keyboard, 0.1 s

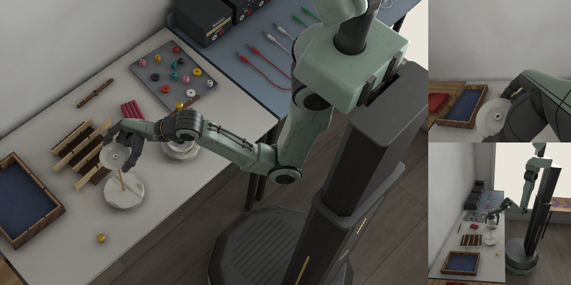R -249 1471 847, -54 73 -41, -60 0 80, 58, tips 20 5 149, 19 110 150, 8 54 75, -13 51 67. Base. Camera 1726, 2 85 52, 100 -2 0

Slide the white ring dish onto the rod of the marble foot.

> a1 f2 x15
